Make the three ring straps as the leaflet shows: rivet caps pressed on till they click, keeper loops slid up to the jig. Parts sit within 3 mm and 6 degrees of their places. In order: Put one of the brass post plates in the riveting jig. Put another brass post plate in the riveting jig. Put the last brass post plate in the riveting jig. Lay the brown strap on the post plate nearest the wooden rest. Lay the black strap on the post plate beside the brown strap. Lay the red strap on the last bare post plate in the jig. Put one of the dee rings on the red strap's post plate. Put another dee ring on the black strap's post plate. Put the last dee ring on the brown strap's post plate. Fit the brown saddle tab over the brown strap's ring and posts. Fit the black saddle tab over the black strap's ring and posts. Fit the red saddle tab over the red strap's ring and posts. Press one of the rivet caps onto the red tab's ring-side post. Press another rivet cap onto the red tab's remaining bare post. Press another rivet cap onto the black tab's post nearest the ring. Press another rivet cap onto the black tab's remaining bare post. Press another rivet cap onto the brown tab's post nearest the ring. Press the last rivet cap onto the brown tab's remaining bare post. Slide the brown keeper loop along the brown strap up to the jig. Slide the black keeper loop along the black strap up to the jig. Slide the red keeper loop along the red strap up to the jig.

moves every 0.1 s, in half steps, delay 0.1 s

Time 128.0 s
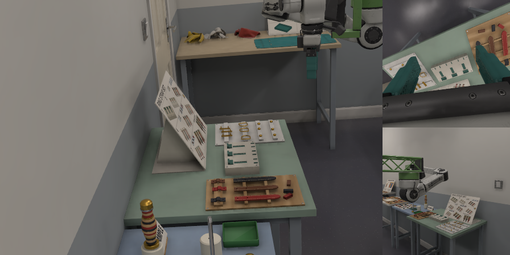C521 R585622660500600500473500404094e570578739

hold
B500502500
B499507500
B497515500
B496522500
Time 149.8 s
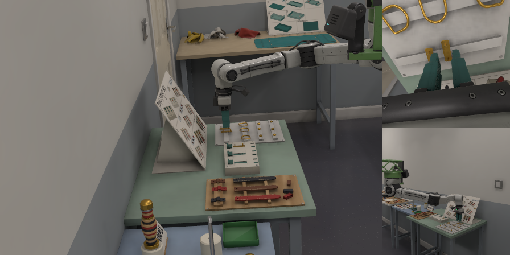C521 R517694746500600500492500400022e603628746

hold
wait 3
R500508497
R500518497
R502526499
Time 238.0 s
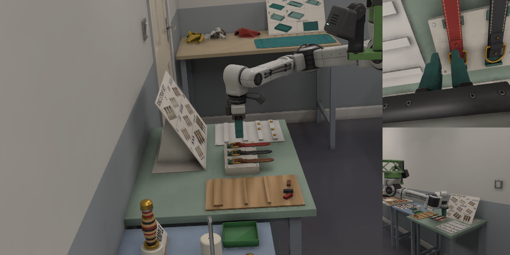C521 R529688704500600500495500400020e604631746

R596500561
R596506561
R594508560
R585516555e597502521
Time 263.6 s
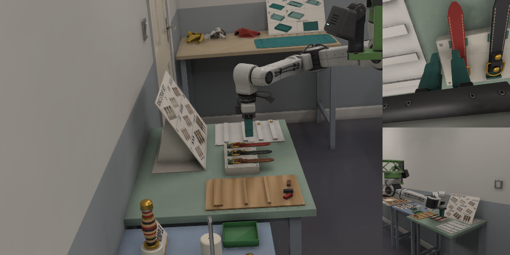C521 R536689705500600500496500400020e610632749

R524500604
R524500604
R523500602e551488519
R523500602e547484517
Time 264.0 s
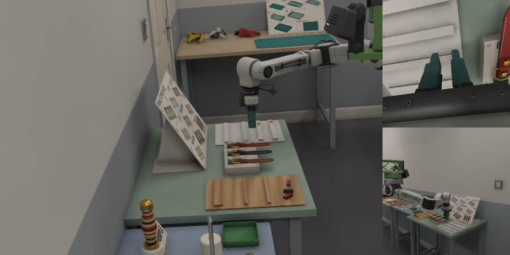C521 R541689727500600500496500400020e623631754

R524504604e542490514
R523510602e537496510
R519518587e529502506
R516524570e521508502
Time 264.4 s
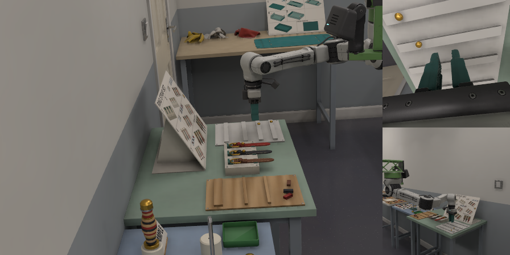C521 R547690749500600500496500400020e632629757

R510526545e512512499
R504522522e504506499
R502514506e500502500
Re500502500
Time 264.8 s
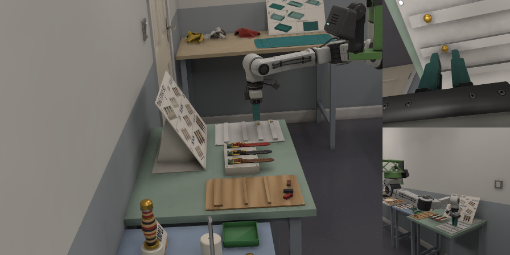C521 R549695759500600500496500400020e635630757

hold
hold
R499510498
R499520498
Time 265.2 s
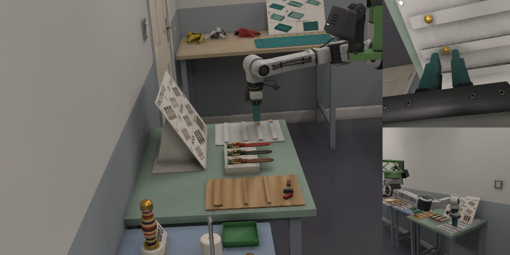C521 R549695759500600500496500400020e635631757

R500524500
R500516500
R500508500
hold
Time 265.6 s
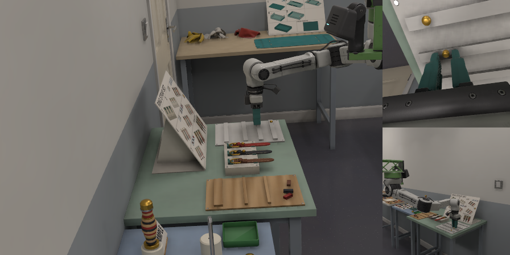C521 R549699759500600500496500400020e635633757

hold
hold
R500500500500500500480
hold
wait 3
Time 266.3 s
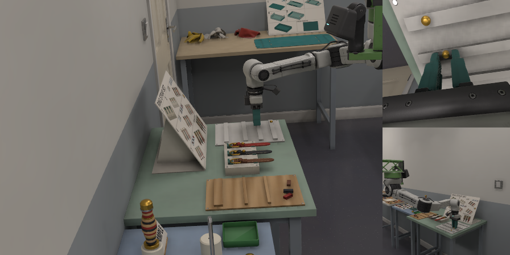C521 R549700759500600500496500400017e634633757

hold
hold
hold
R502492499
R500478497
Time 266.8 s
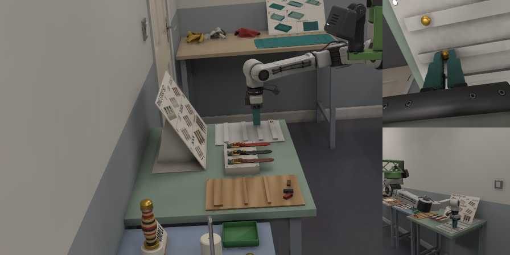C521 R549700759500600500496500400011e634633757

R493464480
R485456452
R477458425e474480499
R472468407e464486494
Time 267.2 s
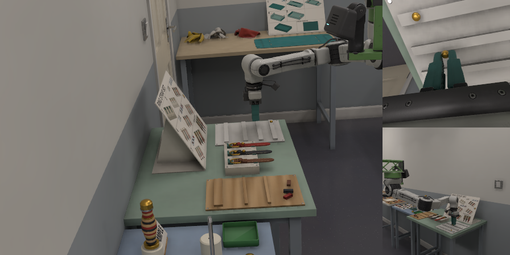C521 R547692753500600500496500400011e633631757

R469480396e455496489
R468488392e449504485
R468492392e444504481
R468494392e441508476
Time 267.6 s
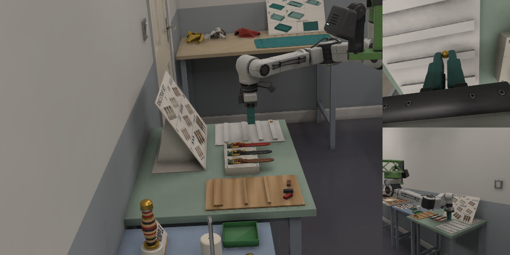C521 R540689731500600500496500400011e624629755

R467496393e438506473
R467500393e435506468
R468500392e431506464
R467500390e433508460
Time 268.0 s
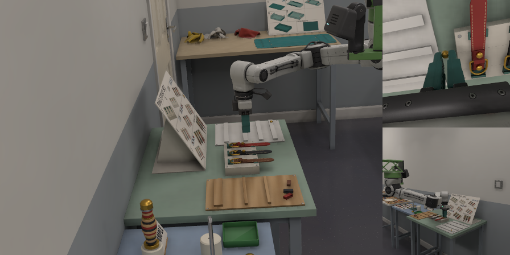C521 R533688709501600500496500400011e611630750

R468500392e433506455
R467498393e431504449
R467498393e431504444
R467500393e432504438
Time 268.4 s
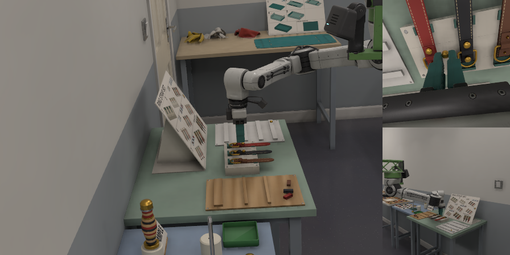C521 R525688686501600500496500400011e595631740

R470502398e438500439
R474506410
R478508432
R487514458
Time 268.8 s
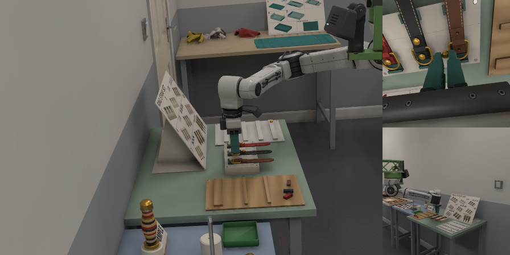C521 R519689666501600500496500400011e582632727

R493512480
R498508494
hold
hold
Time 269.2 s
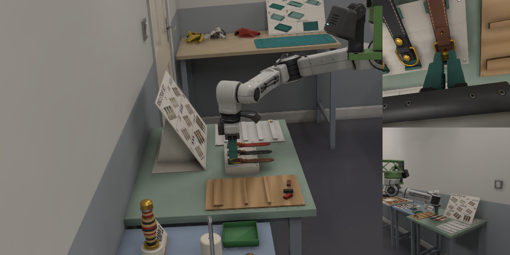C521 R518691662500600500496500400011e579633723

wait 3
R502506499
R502514499
R500518500
R500514500
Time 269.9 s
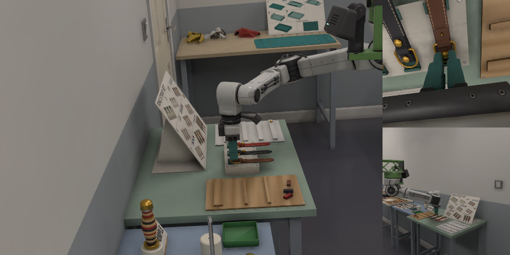C521 R518693662501600500496500400011e579634723

R500512500
R500514500
hold
hold
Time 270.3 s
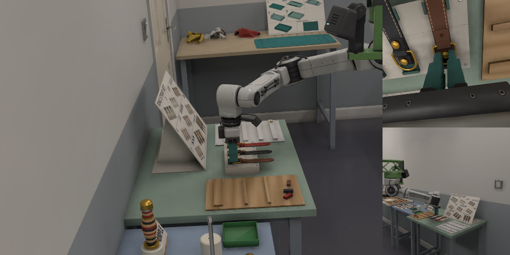C521 R518694662501600500496500400011e579635722

R500504500
R500498500
R500496500
hold
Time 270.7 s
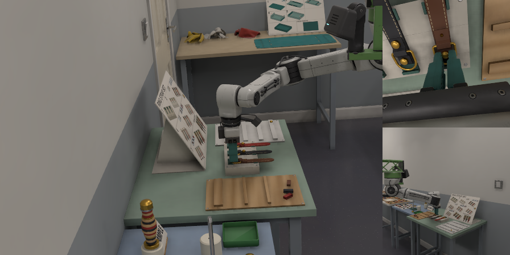C521 R518694662501600500496500400011e579636722

hold
hold
hold
R500500500500500500510
R500502500500500500509
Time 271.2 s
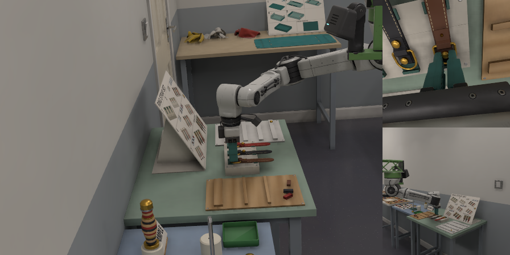C521 R518694662500600500496500400011e579635722

hold
hold
hold
hold
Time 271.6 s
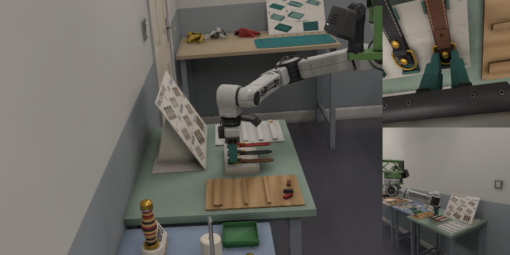C521 R518694663500600500496500400020e579636722

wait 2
R503486500
R505474506e503484510
R514470529e517480530
R526476556e535486548
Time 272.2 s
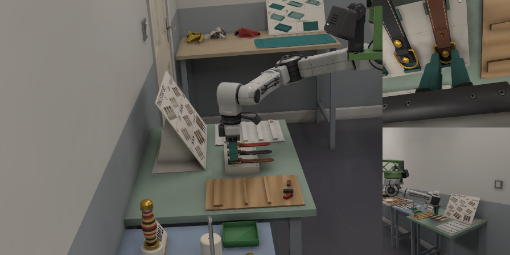C521 R518692663500600500496500400020e579634723

R539486580e553492563
R544494594
R547498602
R547500602500500500500
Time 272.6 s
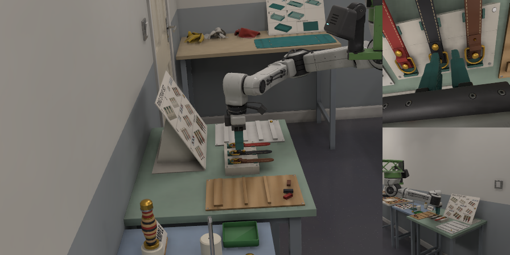C521 R525688678500600500496500400020e590632735

R547500602e580496558
R549500601e582492554
R549498601e583490549
R547498602
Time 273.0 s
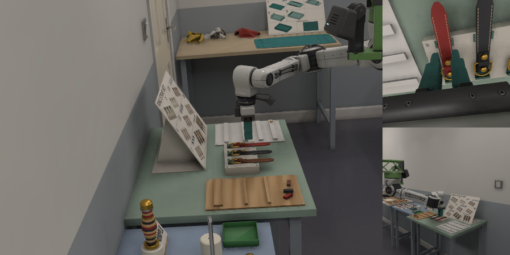C521 R536688699500600500496500400020e607632747

R547498602
R547500602
R547500602e579488527
R547500602e578488522
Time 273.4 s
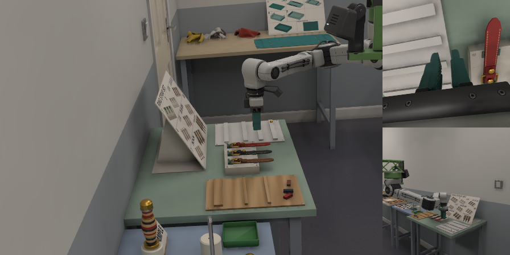C521 R546688720500600500496500400020e625632755

R549500601e575488517
R548500599e569488514
R546504600
R545508599
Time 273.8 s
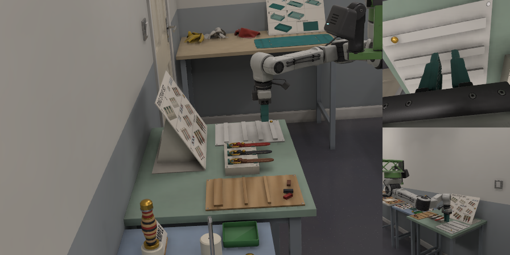C521 R556689741500600500496500400020e641629758

R541516587
R535522571
R523526545
R512524523
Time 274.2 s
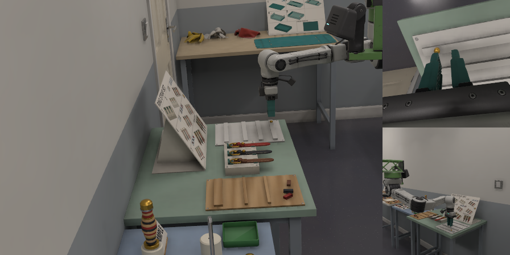C521 R565692759500600500496500400020e651630759

R503516508e500500500
hold
hold
hold
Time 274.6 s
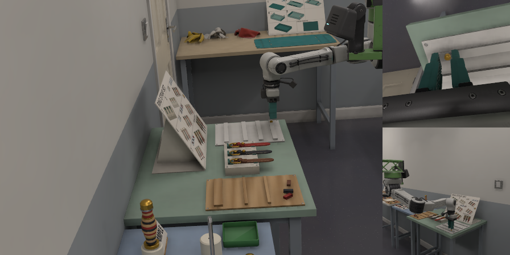C521 R566695763500600500496500400020e652630759

R500510500
R500520500
R502524499
R500518500
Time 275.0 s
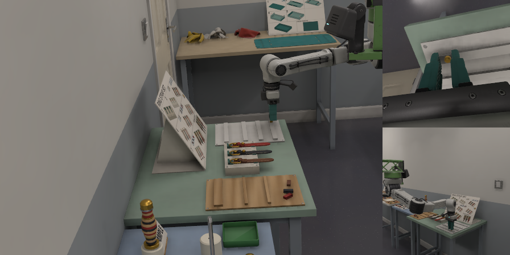C521 R566698763500600500496500400020e652632758

hold
R500502500
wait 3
R500498500500500500480
hold
hold
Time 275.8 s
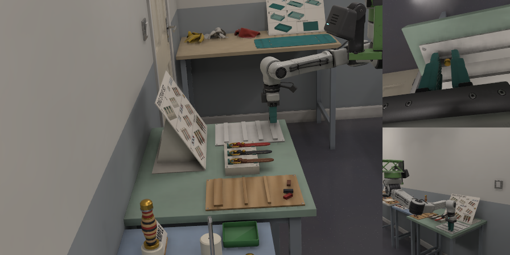C521 R566700763500600500496500400020e652633758

hold
hold
hold
hold
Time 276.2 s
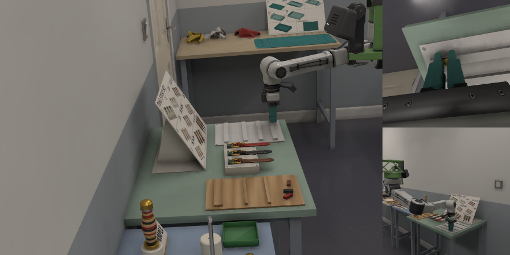C521 R566700763500600500496500400010e652633758

hold
R500494500
R500482497
R494466482
R485456459
R476458433
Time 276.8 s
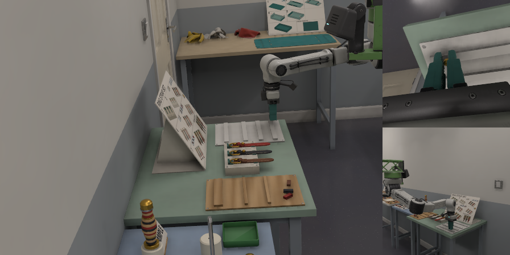C521 R566696761500600500496500400010e652632758

R469468414e464488502
R466478403e453490500
R466486399
R466492399
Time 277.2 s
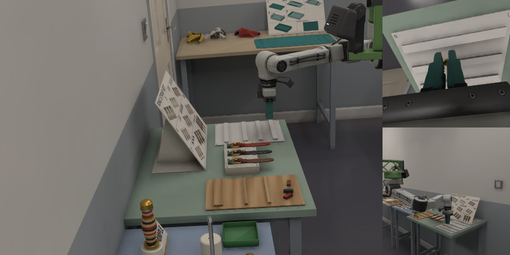C521 R560689745500600500496500400010e645629759

R464496400
R463498398e432508485
R464498397e427504481
R466498399
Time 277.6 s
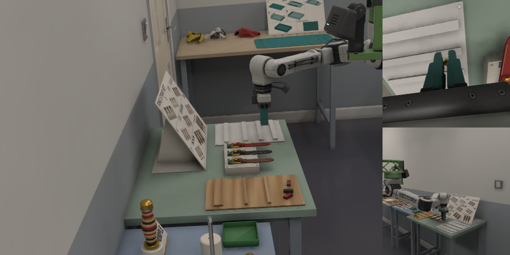C521 R552688724500600500496500400010e631631757

R464500400
R463500398
R464500397e420506462
R466500399e419502457
